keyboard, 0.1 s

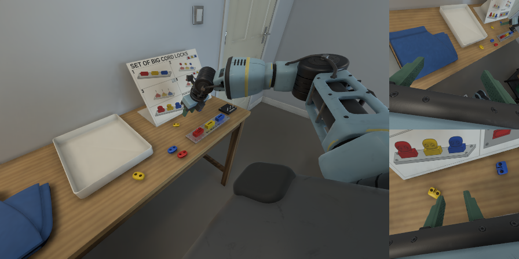R -30 375 574, -33 87 37, 73 -1 68, 36. L -449 135 -97, 7 65 76, 98 -19 7, 110. Base. Head -46 40. Camera 1225, 0 64 76, 100 0 0

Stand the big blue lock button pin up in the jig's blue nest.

R> d7 f2 w16
